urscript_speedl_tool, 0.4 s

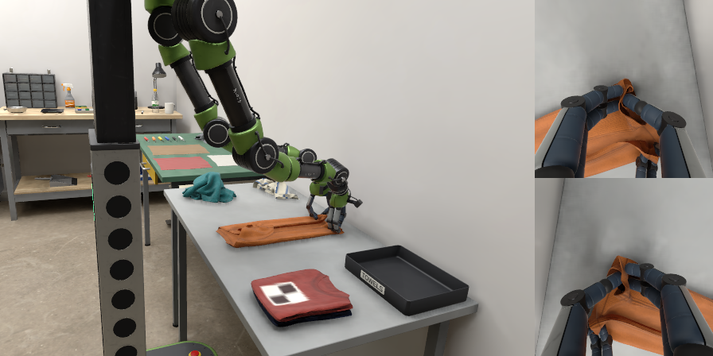R 279 555 1369, 0 100 0, -56 0 -83, 1, tips 0 -8 141, 12 10 144, -12 10 143. L 228 555 1483, 0 100 0, 99 0 -14, 0, tips 0 7 141, 12 -10 143, -12 -10 143. Base. Camera 1372, 1 27 96, 100 -5 0

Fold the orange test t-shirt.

speedl(in_tool([0.000, 0.000, 0.000, 0.00, 0.00, 0.00]), a=5) # right
rq_move(254) # right
set_thumb([0.000, 0.009, 0.000]) # right
set_index([0.000, -0.008, -0.004]) # right
set_middle([0.000, -0.010, 0.001]) # right
speedl(in_tool([-0.001, -0.001, 0.000, 0.00, 0.00, 0.00]), a=5) # left
rq_move(254) # left
set_thumb([0.000, -0.015, -0.002]) # left
set_index([0.000, 0.014, -0.001]) # left
set_middle([0.000, 0.012, -0.001]) # left
set_base([0.000, 0.000, 0.000])
